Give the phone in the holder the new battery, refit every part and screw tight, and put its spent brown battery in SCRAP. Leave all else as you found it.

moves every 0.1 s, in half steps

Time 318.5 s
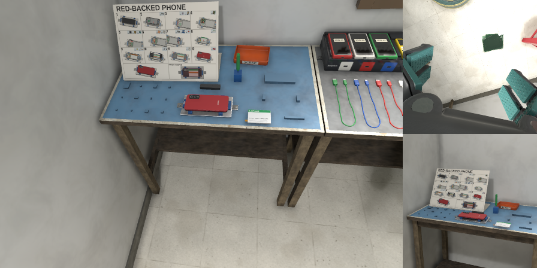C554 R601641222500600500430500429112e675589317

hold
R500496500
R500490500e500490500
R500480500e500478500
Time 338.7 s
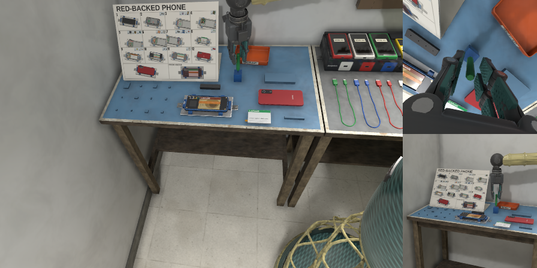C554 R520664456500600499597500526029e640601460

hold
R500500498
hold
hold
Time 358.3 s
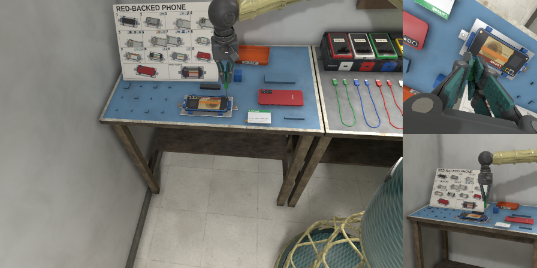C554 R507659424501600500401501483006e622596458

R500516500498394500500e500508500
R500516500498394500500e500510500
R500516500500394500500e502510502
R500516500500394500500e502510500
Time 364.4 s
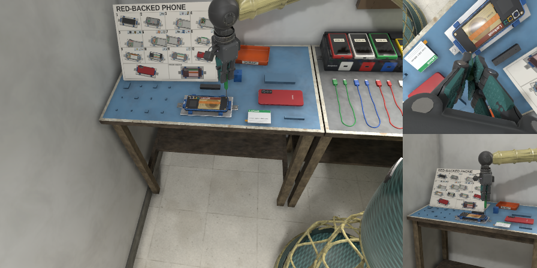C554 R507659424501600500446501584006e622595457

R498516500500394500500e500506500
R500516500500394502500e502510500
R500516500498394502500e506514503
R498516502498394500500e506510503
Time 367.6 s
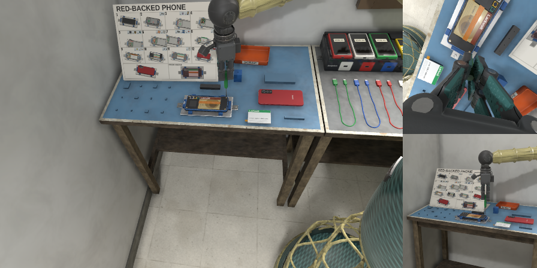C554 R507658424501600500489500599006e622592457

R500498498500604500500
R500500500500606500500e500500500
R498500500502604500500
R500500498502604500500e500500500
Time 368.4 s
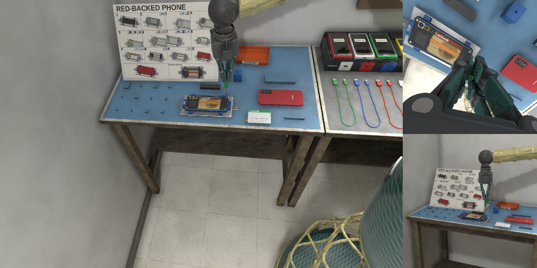C554 R507658424501600499600499504006e622590457

R500492498502604500500
R500490500500602500500e498488498
R498492500500570500500e500500500
R500498500500528500500e498502500
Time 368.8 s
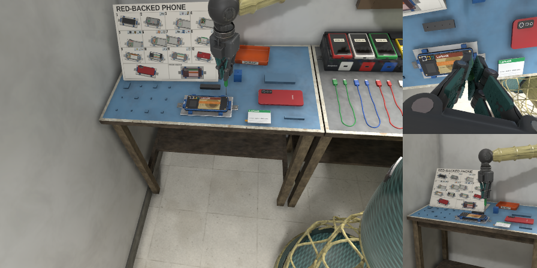C554 R507656424501600500585499447006e622588457

hold
R500500498
R500498498500500500500
hold
R500504500
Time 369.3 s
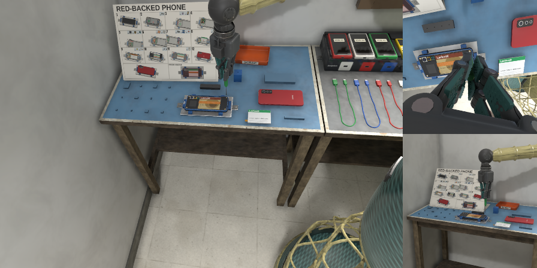C554 R507656424501600500584499446006e622588457

R498514500
R498522498
R500524498
R500518500500484500500
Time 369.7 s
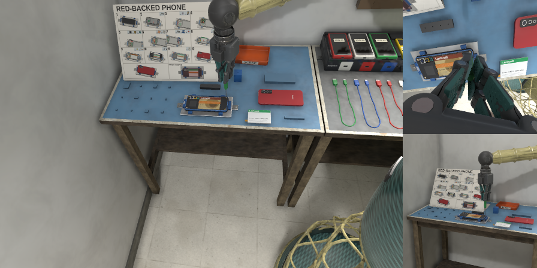C554 R507659424501600499584499446006e622589457

R500516500500446500500
R500516500500414500500e498514500
R500516502500400500500e504518502
R500516502498396500500e504514502
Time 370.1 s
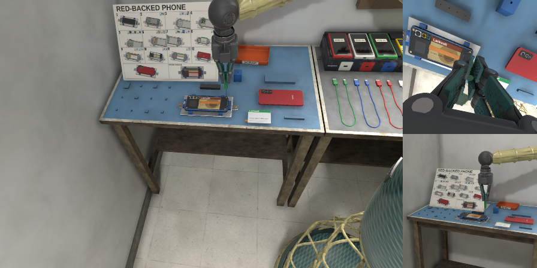C554 R507659424501600500600499506006e622591457

R500516502498396500500e504512502
R500516500500396500500e498510500
R500516500500398500500e500508500
R500516500500396500500e504514502
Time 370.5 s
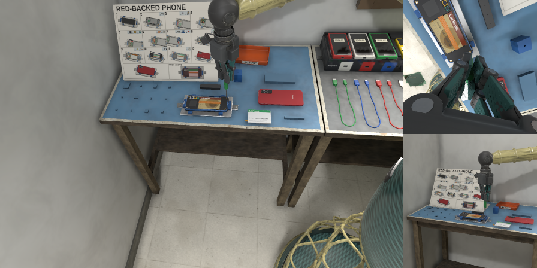C554 R507659424501600500568499573006e622591457

R500516500500396500500
R500516502498396500500
R500516502498396500500e500510500
R500516500498396500500e500514500
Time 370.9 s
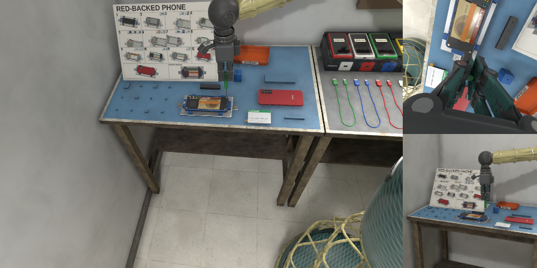C554 R507659424501600500498500600006e622592457

R500516500500398500500e500514500
R500516500498398500500e504514502
R500516500498396500500e504514502
R500516500498396500500
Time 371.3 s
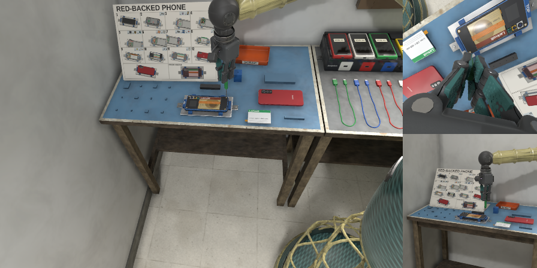C554 R507659424501600500437501578006e622593457

R498516500498396500500
R498516500498396500500
R500514500498398500500e500512500
R500512500498396500500e506518503
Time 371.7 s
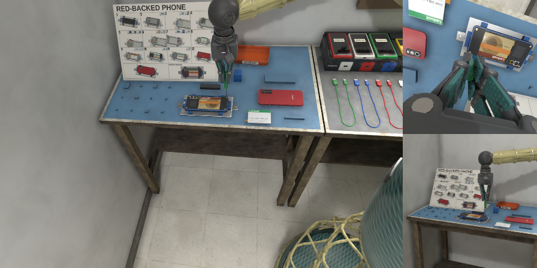C554 R507659424501600500401501514006e622593457

R500510500498396500500
R500510500498396500500
R500510498498398500500
R500510498498396500500e498510500
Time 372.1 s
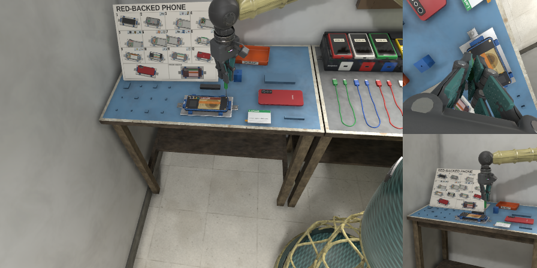C554 R507659424501600500424500435006e622594457

R500508500498402500500e498510500
R500492500498438500500e500502500
R500478500e502494500
R500478500500496500500
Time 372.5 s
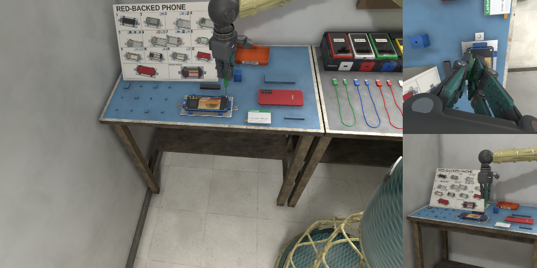C554 R507657424501600499453499412006e623594458

hold
hold
R500500500
hold
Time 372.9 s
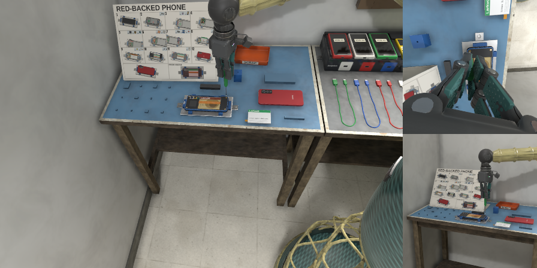C554 R507656424501600499453500412006e623593458

R500498498
R500496498502508500500
R498494500502524500500
R495494508500548500500
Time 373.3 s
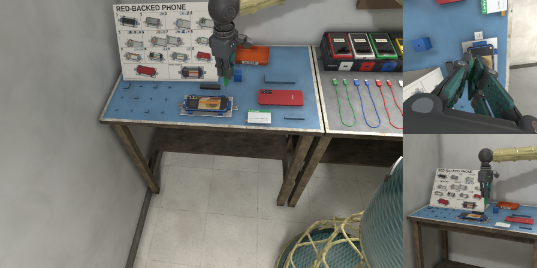C554 R507656424501600500446500416006e623593457

R492498517500572500500
R490502525500588500500e498504500
R487504527500598500500
R487506529500602500500
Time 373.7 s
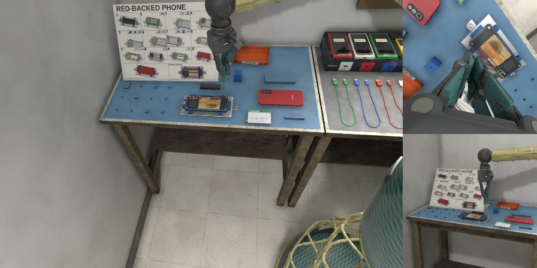C554 R505656430501600499404501471006e622593457

R487504529502602500500
R487504529502604500500e496502500
R487504529502604500500e496506500
R487504531502604500500
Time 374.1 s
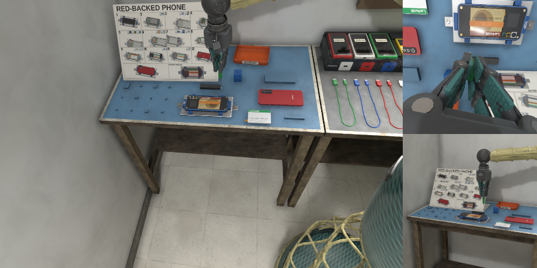C554 R502657436501600499407501537006e621592457

R487504529502604500500
R487502527502600502500
R487502527502596502500e492500497
R490506523500580500500e494506499
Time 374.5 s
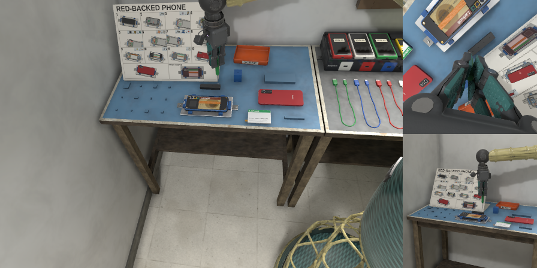C554 R499658443501600500464500593006e619591456

R495512516500554500500
R497510508502528500500
R500508500502510500500
R498498498
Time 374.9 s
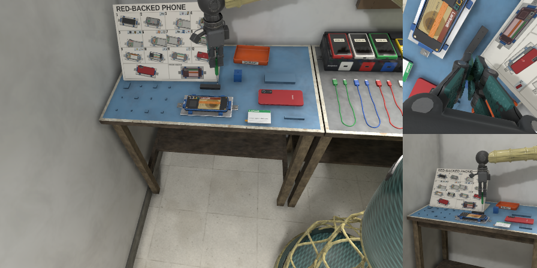C554 R499660444501600500482500598006e618592456

hold
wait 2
R500506498
R500514498
R500514500
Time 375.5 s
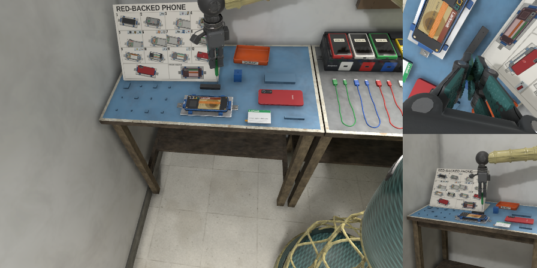C554 R499661444501600500482500598006e618593456

R498510500
R498508500500502500500
R500510498
hold
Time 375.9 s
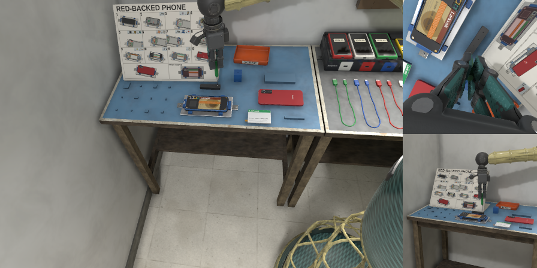C554 R499662444501600500483500599006e618593456

hold
hold
R498504500
R498498500
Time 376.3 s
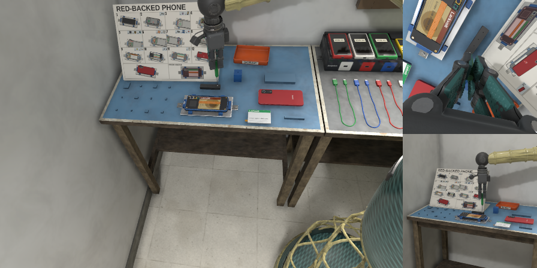C554 R499662444501600500483500599006e618593456

hold
R500502500
R500506498
R500508498
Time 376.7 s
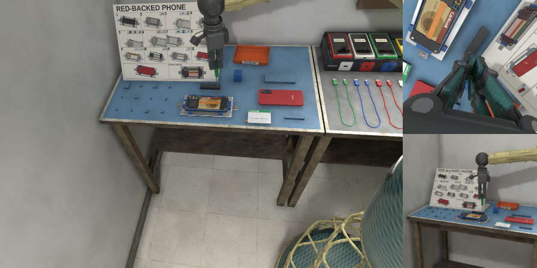C554 R499662444501600500483500599006e618593456

R500506500
hold
hold
R499500494
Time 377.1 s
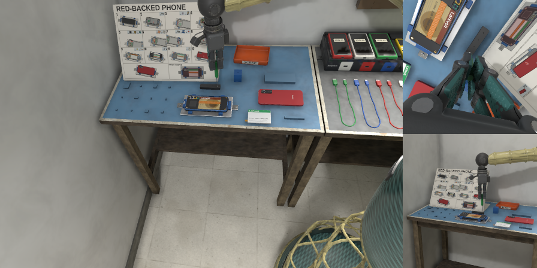C554 R499663444501600500483500599006e618593456

R497496486500506500500
R498486482500526500500
R498474480500550500500
R499466472500572500500e494482497
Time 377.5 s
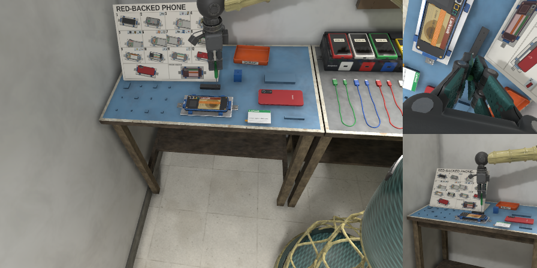C554 R498660441501600500502500600006e617591456

R501464464500586500500e494484497
R506476456500590500500e498484498
R513490451500590500500e504492500
R515498447500592500500
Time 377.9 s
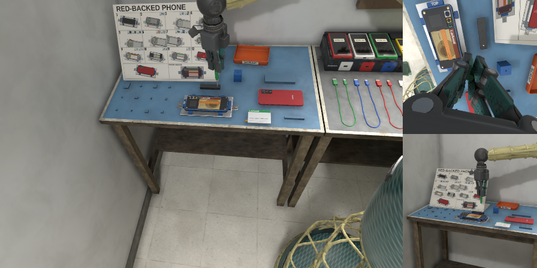C554 R499655432501600500562500578006e617588456

R513498447500592500500
R513498447500590500500
R513498447500590500500e496490498
R515498447500590500500e500498500
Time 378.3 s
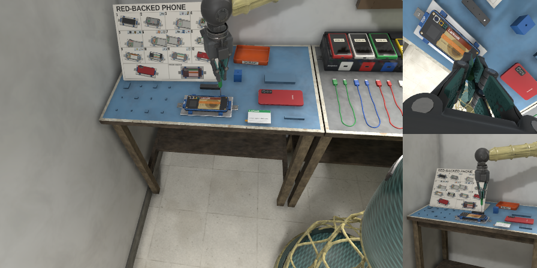C554 R502655421500600500597500522006e617586456

R515500447498590500500
R515500449498586500500
R510504461500564498500
R506508476500540498500
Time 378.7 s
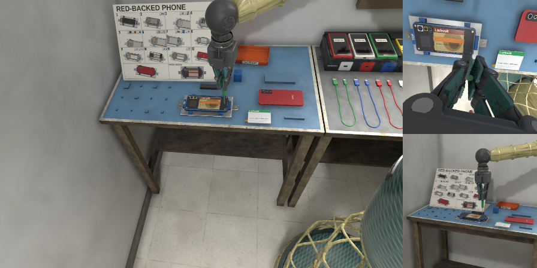C554 R505655411501600500593499465006e616584455

R501508490500520500500
hold
hold
hold
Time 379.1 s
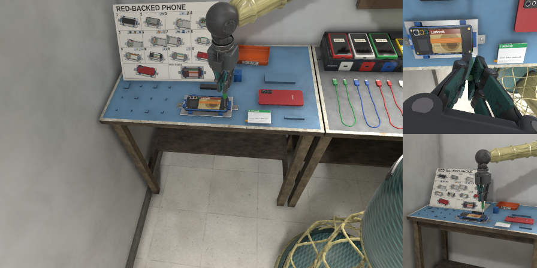C554 R505656409501600500590499456006e616584455

hold
Re504510502
Re504528504
Re502542504
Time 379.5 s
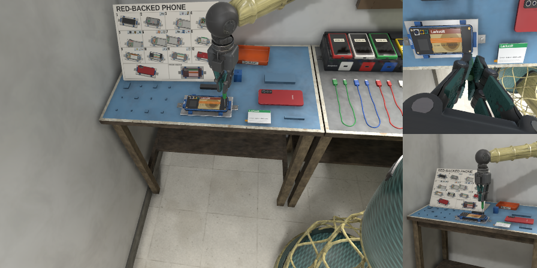C554 R505656409501600500590499457006e616587455

Re500554504
Re504554504
R500500500e500552502
hold
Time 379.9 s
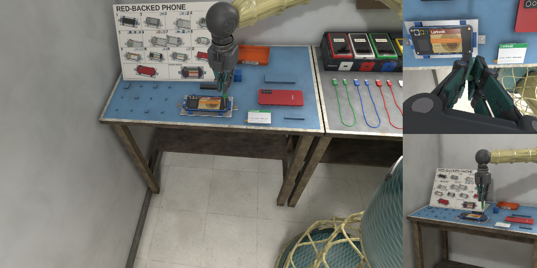C554 R505656409501600500590499457006e616598456

hold
hold
hold
hold
